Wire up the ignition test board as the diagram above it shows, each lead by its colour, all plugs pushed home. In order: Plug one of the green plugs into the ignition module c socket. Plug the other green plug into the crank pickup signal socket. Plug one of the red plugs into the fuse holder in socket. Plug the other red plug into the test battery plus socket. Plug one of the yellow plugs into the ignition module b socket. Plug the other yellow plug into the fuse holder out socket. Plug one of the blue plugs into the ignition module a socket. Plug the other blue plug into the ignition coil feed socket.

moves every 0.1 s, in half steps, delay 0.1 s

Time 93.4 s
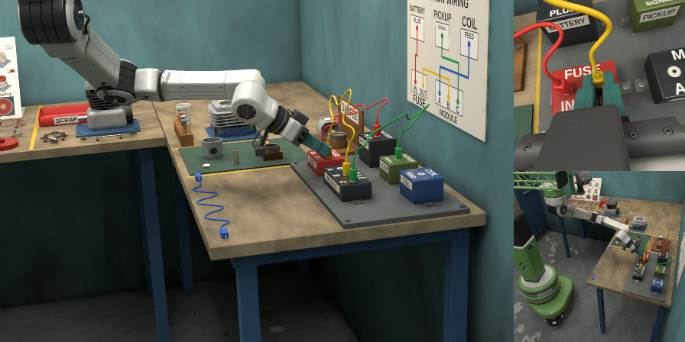C517 R536641736579560514518500402013e410593749

R501506498500500504500
R503498499499500502500
R503496499500500500500
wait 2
R500500500
hold
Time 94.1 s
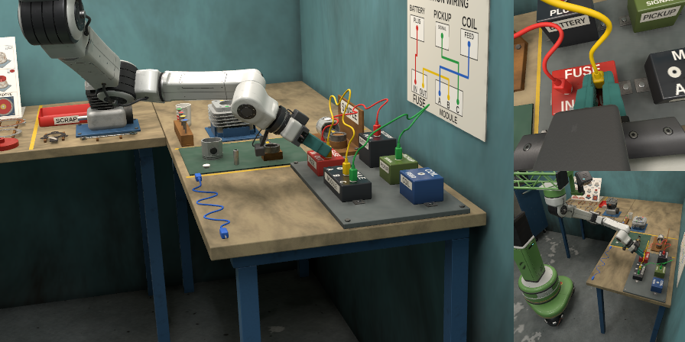C517 R536641736579560515518500402013e410594749

hold
hold
R500500500500500500518
hold
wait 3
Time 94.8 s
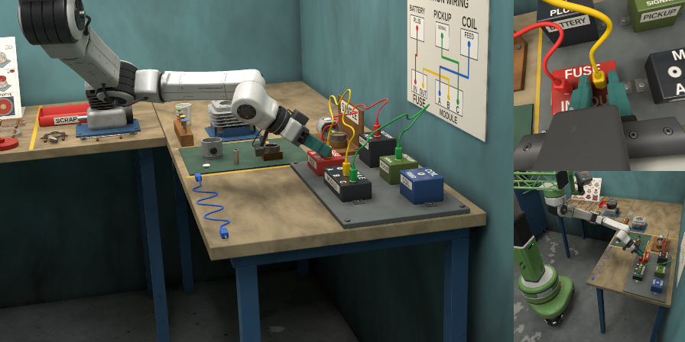C517 R536642737579560515518500402028e410594749

hold
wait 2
R492476497504504505500
R482452495509510513500
R468428494513516520500
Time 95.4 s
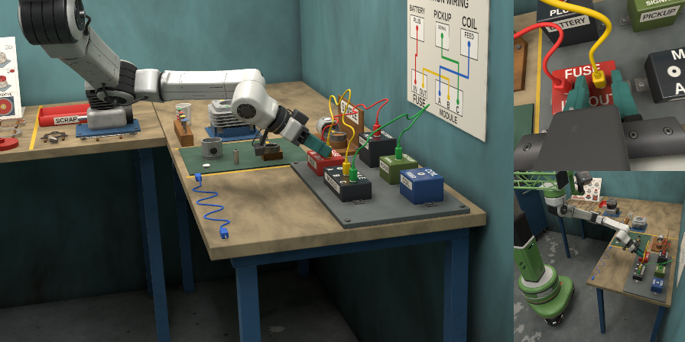C517 R535640736578561514517501402031e410592750

R459420493517520525500
R455422492519522526500e506394542
R452438493520522527500e507398533
R451464495519522529500
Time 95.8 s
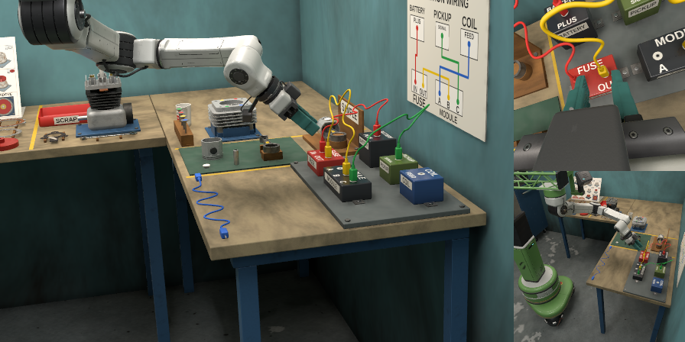C517 R527624735569571512503514401031e410574759

R450490496519522529500
R449508498518522528500
R448516500518522528500
R447520501519522529500e498484503
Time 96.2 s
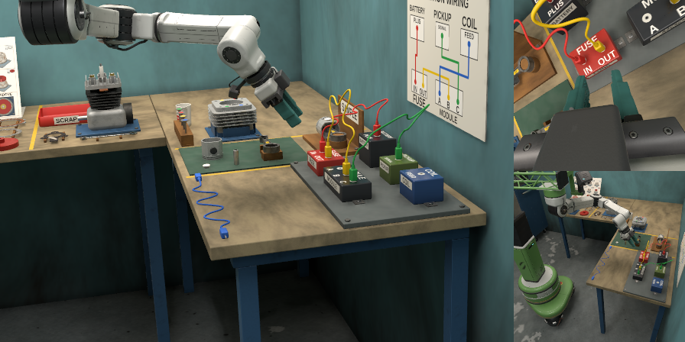C517 R517621734556582513483527405031e411560762

R448520500520522527500e499494502
R446520499519520526500e500496500
R448518500518520528500e500502500
R448518500519522529500e506500499
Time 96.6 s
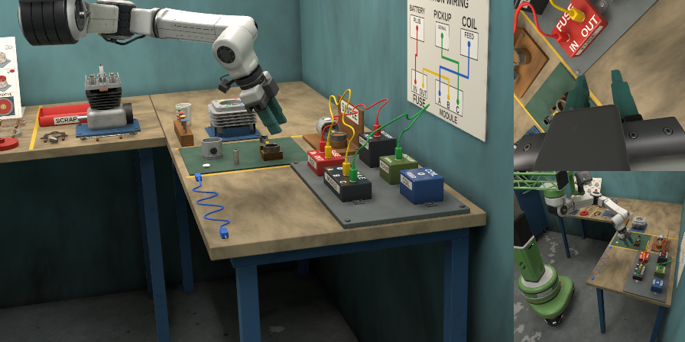C517 R506625734541589518463534414031e410557763

R447520501519522529500e506502499
R447516501520522527500e504508498
R448518500519520526500e508498498
R448518500519520526500e513490499
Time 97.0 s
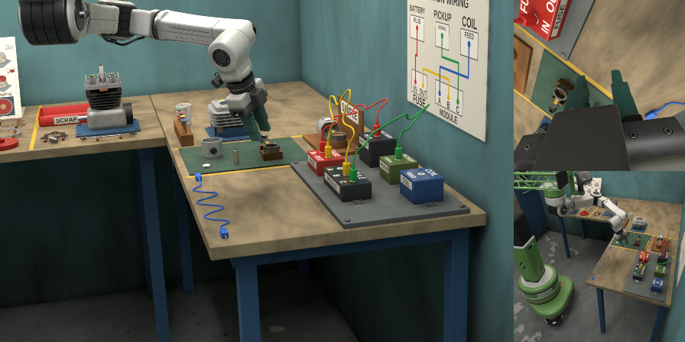C517 R495629734526593525443536426031e411558763

R448516502519522529500e508506498
R448516502519522529500e508508498
R448514502519522526500e514494497
R448514502519520526500e517494496
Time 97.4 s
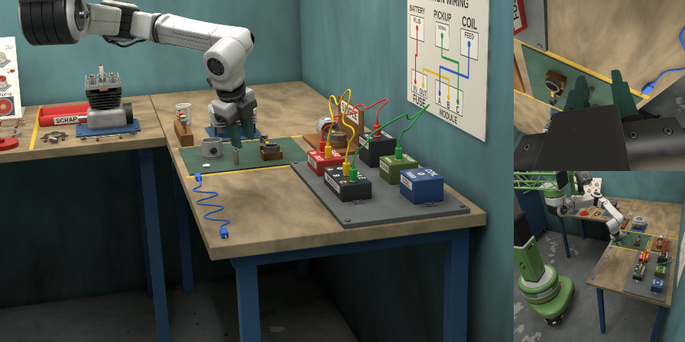C517 R484633735512593535425532442031e412558762

R450514501519520529500e522498495
R450514501519522529500
R448514502520522527500e520502494
R448514502519522526500e519506493
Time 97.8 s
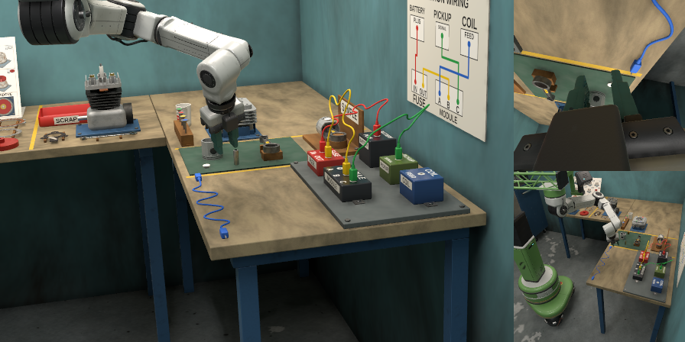C517 R473636735500588547412522459031e416556762

R450514501518520528500
R453512503519520526500
R456512502517518525500
R466508502513514520500
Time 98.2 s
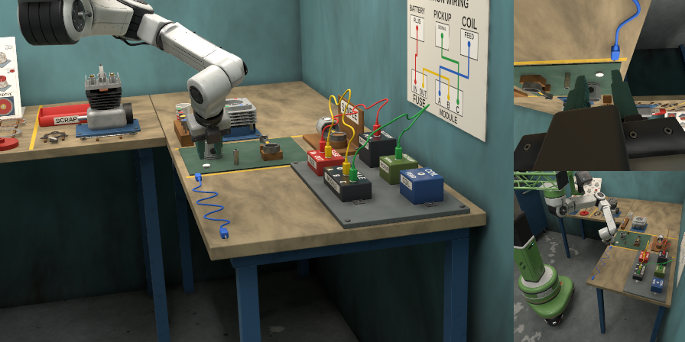C517 R462639736492580560404509475031e421557760

R477504502510510514500
R488502500
hold
hold
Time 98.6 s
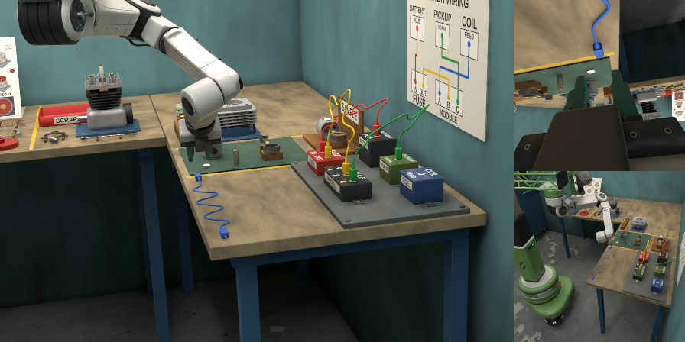C517 R457640736489574566401500483031e425557759

hold
R497516512
R494532525
R491544532500498500500
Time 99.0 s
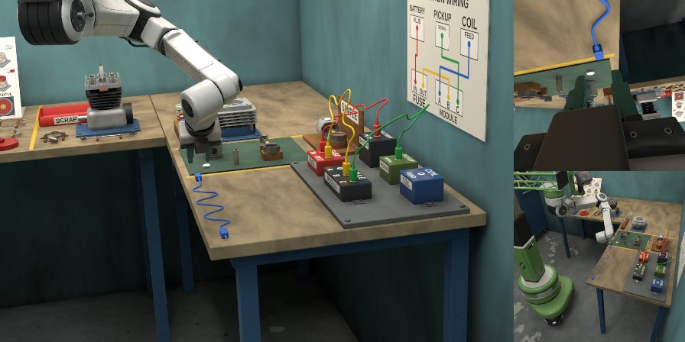C517 R457642738489574566401500483031e424557759

R493546533
R494542527500498500500
R496532517
R496526509
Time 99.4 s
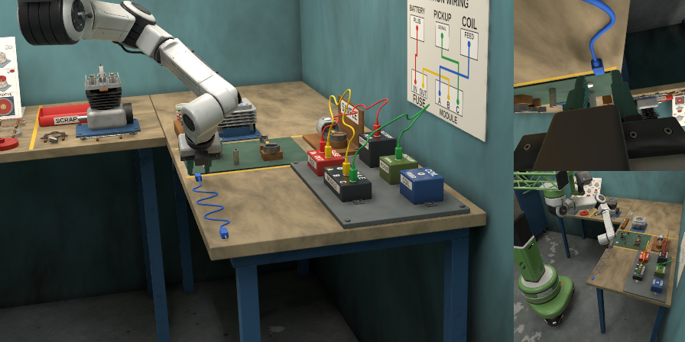C517 R455651744488574566402500482031e420561760

R497522508
R500514504
hold
hold
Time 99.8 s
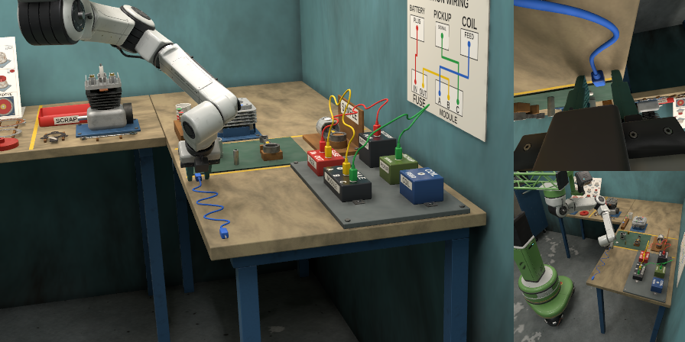C517 R455655745488574566402500482031e420563759

R500498500500500500468
hold
hold
hold
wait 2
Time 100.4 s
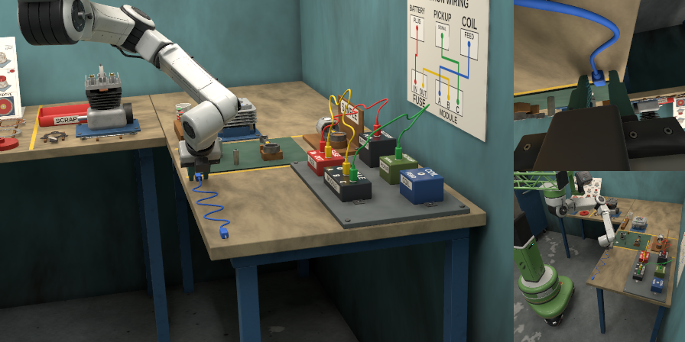C517 R455655745488574566402500482021e420563759

hold
hold
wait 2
R509480494496496495500
R522456488490490489500
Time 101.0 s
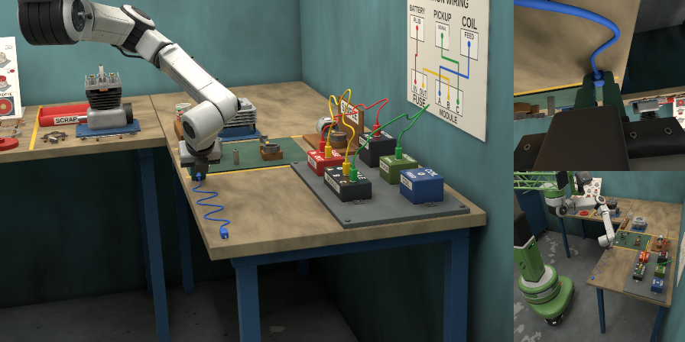C517 R455655745488574566402500482013e420563759

R534436484486486484500
R542428479482482479500
R548434477482480476500e472486510
R548446477480480475500e472502506
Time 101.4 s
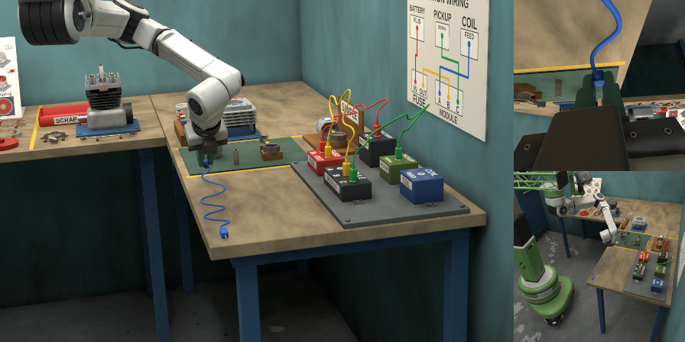C517 R461644742490581558404509472013e416558761

R550462475480480475500
R550476478480480475500
R551488476480480475500
R550496475479480474500
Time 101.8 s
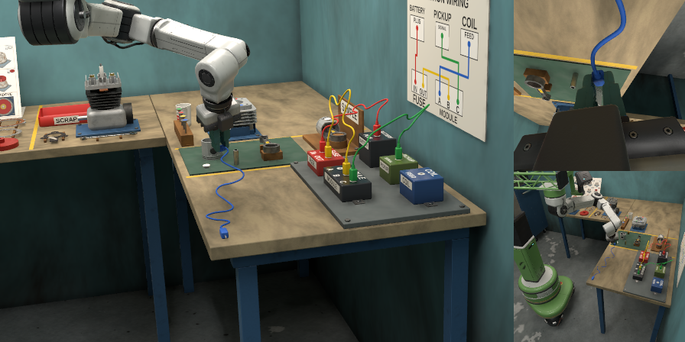C517 R472635737498590544412520456013e412559762

R550498475479478474500
R550500478480478475500
R551500476480480475500
R551498476481480474500e489550488
